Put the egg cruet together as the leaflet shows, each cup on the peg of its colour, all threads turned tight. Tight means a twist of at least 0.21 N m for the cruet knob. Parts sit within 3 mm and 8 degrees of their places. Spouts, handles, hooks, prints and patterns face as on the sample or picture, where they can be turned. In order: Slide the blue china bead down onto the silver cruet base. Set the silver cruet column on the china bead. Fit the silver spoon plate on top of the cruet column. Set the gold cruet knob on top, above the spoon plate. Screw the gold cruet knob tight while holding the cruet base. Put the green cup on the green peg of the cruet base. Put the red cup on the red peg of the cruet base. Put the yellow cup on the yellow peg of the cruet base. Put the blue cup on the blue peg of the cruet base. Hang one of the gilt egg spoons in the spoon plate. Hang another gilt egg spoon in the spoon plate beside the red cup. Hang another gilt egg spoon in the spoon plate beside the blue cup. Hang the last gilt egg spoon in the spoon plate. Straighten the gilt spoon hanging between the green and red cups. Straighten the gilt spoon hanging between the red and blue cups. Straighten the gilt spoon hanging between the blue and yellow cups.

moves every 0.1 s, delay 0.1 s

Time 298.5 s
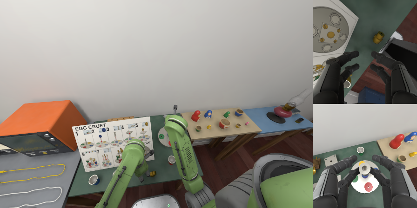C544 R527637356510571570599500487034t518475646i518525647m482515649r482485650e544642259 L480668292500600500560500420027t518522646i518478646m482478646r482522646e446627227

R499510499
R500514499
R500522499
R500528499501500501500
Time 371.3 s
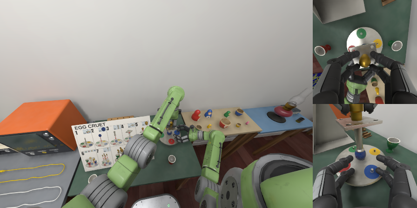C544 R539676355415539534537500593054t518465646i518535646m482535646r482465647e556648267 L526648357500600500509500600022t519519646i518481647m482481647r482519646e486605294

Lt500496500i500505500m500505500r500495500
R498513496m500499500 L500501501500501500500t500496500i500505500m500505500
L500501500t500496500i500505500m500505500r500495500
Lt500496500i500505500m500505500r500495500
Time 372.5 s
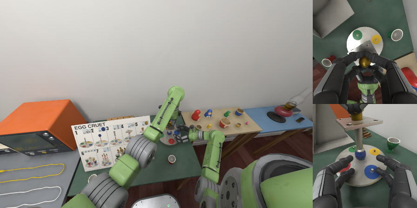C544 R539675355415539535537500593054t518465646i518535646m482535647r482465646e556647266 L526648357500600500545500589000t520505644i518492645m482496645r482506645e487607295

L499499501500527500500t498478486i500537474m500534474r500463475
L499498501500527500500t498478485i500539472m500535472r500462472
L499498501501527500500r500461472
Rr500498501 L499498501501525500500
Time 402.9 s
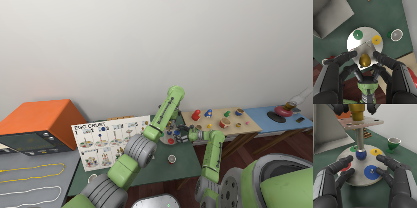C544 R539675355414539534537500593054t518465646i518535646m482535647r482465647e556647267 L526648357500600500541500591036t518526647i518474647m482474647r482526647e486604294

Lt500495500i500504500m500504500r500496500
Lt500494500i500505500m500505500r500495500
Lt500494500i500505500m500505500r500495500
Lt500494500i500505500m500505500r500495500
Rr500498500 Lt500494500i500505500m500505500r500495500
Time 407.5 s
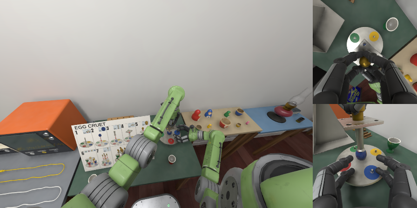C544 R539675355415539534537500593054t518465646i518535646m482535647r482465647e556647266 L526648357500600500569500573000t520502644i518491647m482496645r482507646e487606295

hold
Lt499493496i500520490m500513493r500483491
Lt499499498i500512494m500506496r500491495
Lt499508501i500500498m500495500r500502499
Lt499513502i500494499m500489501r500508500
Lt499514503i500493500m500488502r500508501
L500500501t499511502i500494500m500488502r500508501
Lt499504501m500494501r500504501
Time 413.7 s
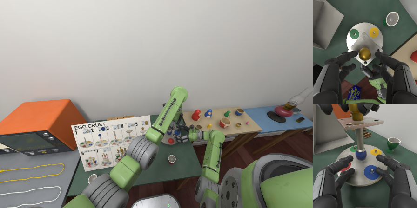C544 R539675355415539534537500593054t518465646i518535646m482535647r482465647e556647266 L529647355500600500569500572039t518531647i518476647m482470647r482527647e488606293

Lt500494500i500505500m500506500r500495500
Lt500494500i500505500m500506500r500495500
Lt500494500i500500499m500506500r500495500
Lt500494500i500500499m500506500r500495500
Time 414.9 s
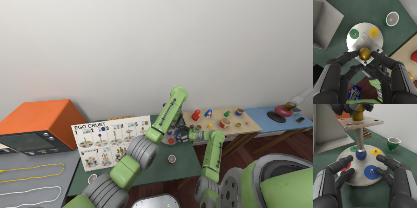C544 R539675355415539534537500593054t518465646i518535646m482535647r482465647e556647266 L529647355500600500569500572028t518522646i518478647m482491647r482509647e488606293

Rr500498500 Lt500499500i500502500m500503500r500497500
Lt500486496i500520493m500518491r500483491
Lt500475489i500536483m500532478r500468478
Lt500469484i500543475m500539469r500461470
Rm500502501r500498501 Lm500538470
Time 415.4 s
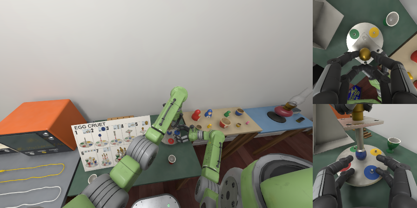C544 R539675355415539534537500593054t518465646i518535646m482535646r482465646e556647266 L529647355500600500569500572022t519519646i518481646m482496645r482505645e488606293

L500500500500501500500
L500500500500503500500m500538471
L500500500500505500500
L499499500500507500500
L499500500500509500500
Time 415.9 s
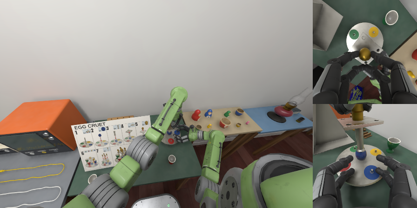C544 R539675355415539534537500593054t518465646i518535646m482535646r482465646e556647266 L529647354500600500573500569022t519519646i518481646m482496645r482505645e488606293

L499500500500511500500
L499499499500511500500
Rm500502501 L499500499500511500500
Rr500498501 L499500500500511500500
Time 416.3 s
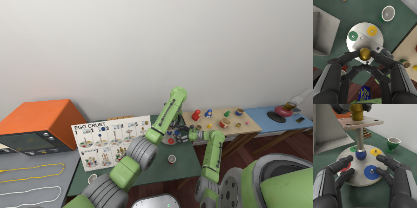C544 R539675355415539534537500593054t518465646i518535646m482535646r482465646e556647266 L528647354500600500582500558022t520519646i518481646m482496645r482505645e488607293

L499499500500508500500
L500499500500505500500
L500500500500504500500
L500500500500504500500
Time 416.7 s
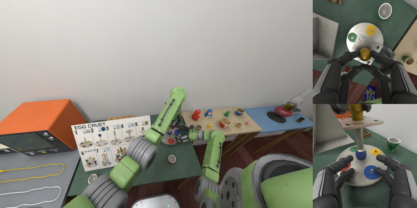C544 R539675355415539534537500593054t518465646i518535646m482535646r482465646e556647266 L528647354500600500586500550021t520518646i518481646m482496645r482505645e488608293

L500500500500504500500
L500500500500504500500
Li501542475
Rm500503501r500499501 L500500500500503500500i502542475
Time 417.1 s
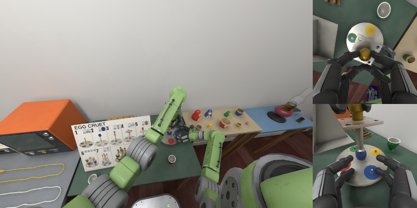C544 R539675355415539534537500593054t518465646i518535646m482535647r482465647e556647266 L528647354500600500588500547021t520518646i518481646m482496645r482505645e488608293

Li502542475
Li502542475
L500500500500502500500i502541475
Li502541475
Lt497471485i502541475
L500500500500502500500i502541475
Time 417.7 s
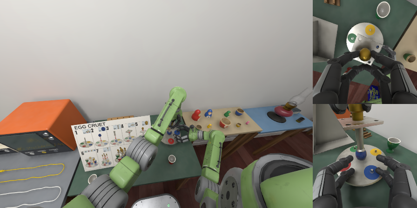C544 R539675355415539534537500593054t518465646i518535646m482535647r482465647e556647266 L528647354500600500589500546021t520518646i518481646m482496645r482505645e488608293

Li503541475
Li503541475
R499511496 Li503541475
R499502497 L501500499i503541475
R500492496 Li503541475
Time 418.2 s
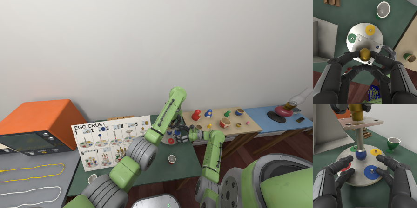C544 R539675355415539534537500593054t518465646i518535646m482535647r482465647e556647266 L528647354500600500589500545021t519519646i518481646m482496645r482505645e487608293

R506481493 Li503542475
R513472489m500499500r500500499 Lt499471485i503542475
R519470483m500498499 Li503542475
R522472480r500501499 L500498497500502500500i503542475
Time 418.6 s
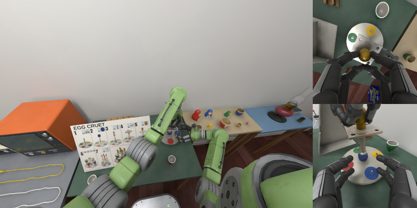C544 R541668351415541534537500593054t518465646i518535646m482537647r482464647e555645263 L527647353500600500589500545021t518518646i518481646m482496645r482505645e487608291

R520477482 L503495498500505500500i503541475
R516482486 L506493499501509500500i503542475
R511487490 L510493501501514500500i503542475
R507491493 L511494501501516500500i503542475
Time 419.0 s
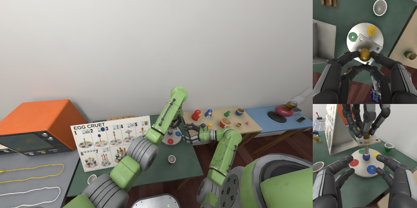C544 R550659345415541534537500593054t518465646i518535646m482535647r482465646e557643262 L529647353500600499592501539021t518518646i518481646m482496645r482505645e488607292

R504494494 L509497499501513499500i503542474
L506499498501507499500i503542474
R500498497 L502501498501503500500i503541475m500537472r500463472
R499499498 L500502498t500478490i503534482m500530480r500470480
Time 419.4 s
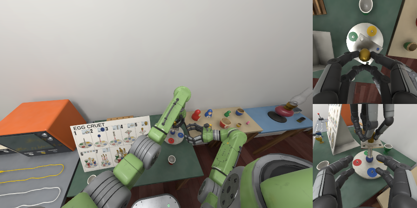C544 R552656343415541533537500593054t518465646i518535646m482535647r482465646e557641262 L533647353500600499598500522021t518518646i518481646m482496645r482505645e490607293

Lt500476489i503536481m500533478r500467478
Lt500473487i503540477m500536474r500464474
Lt500471485i503542474m500538471r500462471
Li503542474
Li503542474
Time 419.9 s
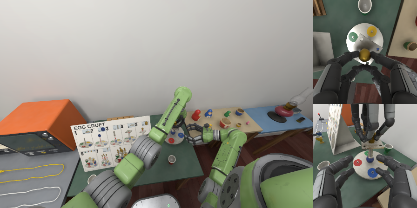C544 R552656343415541533536500593055t518464646i518535646m482536647r482464646e557641263 L533647354500600500598500521021t518518646i518481646m482495645r482505645e491607293

Rt500498500i500501500m500501500r500498500 Lt500474487i503539478m500535475r500465475
Ri500502500m500502500 Lt500488496i501519493m500518491r500483491
Lt500501500i500500501m500501500r500499500
Li500499500m500499500r500501500
Lt500502500i500499500m500499500r500501500
Lt500502500i500499499m500499499r500501499
Lt500504500i500498499m500497499r500503499
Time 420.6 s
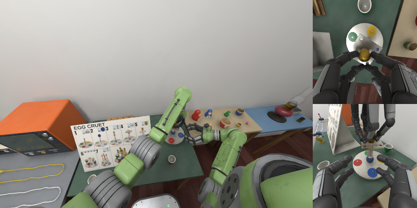C544 R552656343415541533536500593057t518463646i518537646m482537646r482463646e557641262 L533647354500600500598500521027t518520646i518478647m482493646r482507646e491607293

Lt500510500i500491500m500485500r500515500
Lt500513501i500486500m500477501r500522501
L499499499t500509500i500490500
Lt500503500i500497500
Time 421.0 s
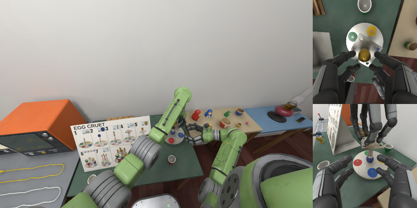C544 R552656343415541533536500593057t518463646i518537646m482537646r482463646e557641262 L533648353500600500598500521048t518532646i518468646m482477647r482523646e491607293

Lt500498500i500502500r500505500
Li500503500
hold
Lr500501500
hold
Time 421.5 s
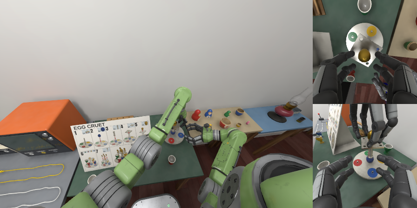C544 R552656343415541533536500593057t518463646i518537646m482537646r482463646e557641262 L533648354500600500598500521046t518531646i518468646m482469647r482531646e491607293

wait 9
L499491499
L499479498
L496468496501496499500
L492463494501490499500
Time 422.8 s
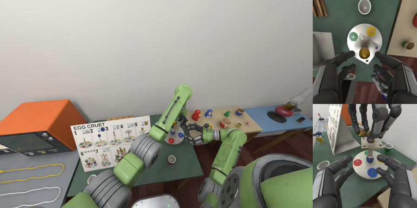C544 R552656343415541533536500593057t518463646i518537646m482537646r482463646e557641262 L533642353500600500598500522046t518531646i518468646m482469647r482531646e491605293

L487467491502477498500
L483477488504464497500
L481485487504455496500
L482488488504453495500
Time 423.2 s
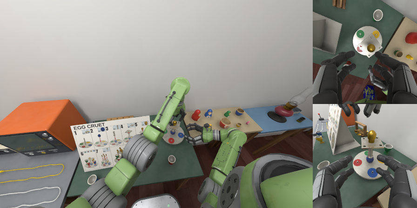C544 R552656343415541533536500593057t518463646i518537646m482537646r482463646e557641262 L528630350503600506582495557046t518531646i518468646m482469647r482531646e487598289

L484489489504453494500
L485490489503453493500
L485491489503453492500
Re500501501 L485491490502453491500e484491478
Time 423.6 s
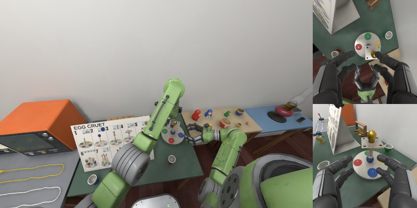C544 R552656343415541533536500593057t518463646i518537646m482537646r482463646e557641263 L521626346506599514525485596046t518531646i518468646m482469647r482531646e480598280

L486491490502453489500e486499483
Re500499500 L487491490502454488500e490511487
Re500496500 L487492491501454487500e493518491
Re500495500 L487491492501455487500e493515491
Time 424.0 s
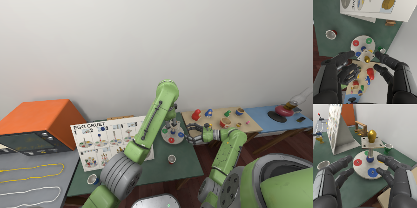C544 R552656343415541533536500593057t518463646i518537646m482537646r482463646e557642263 L516622343510597523456483588046t518531646i518468646m482469647r482531646e474599273

R497492503499501498500 L487494491500455486500
R494480508497501496500 L487492491500455484500
R488468515494501491500 L487492491500455483500
R482460523491502486500 L487492491500456482500
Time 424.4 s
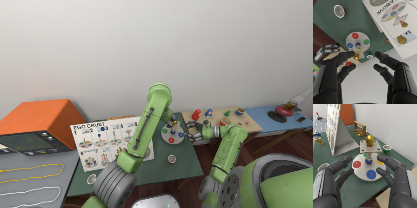C544 R551650346417545532537502593057t518463646i518537646m482537646r482463646e558639264 L511618340513594532409498542046t518531646i518468646m482469647r482531646e470603267

R478460531489503482500e505478536 L488492491499457482500
R474464537487504478500e500471545 L488492491498456481500e496519496
R471474542486505476500e493463550 L488492492498457479500e497520497
R468486545485506475500e484459551 L487494492498457478500e494517495
